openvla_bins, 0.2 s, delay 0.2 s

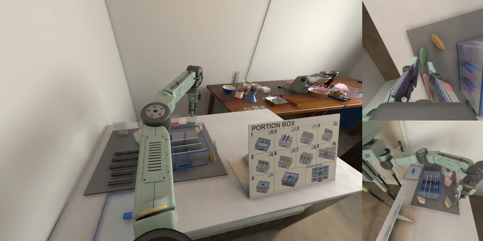R 69 -50 771, 1 80 59, -11 59 -80, 20. Base. Camera 542, 0 -80 -60

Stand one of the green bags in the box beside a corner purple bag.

128 129 129 128 128 128 42 128 128 128
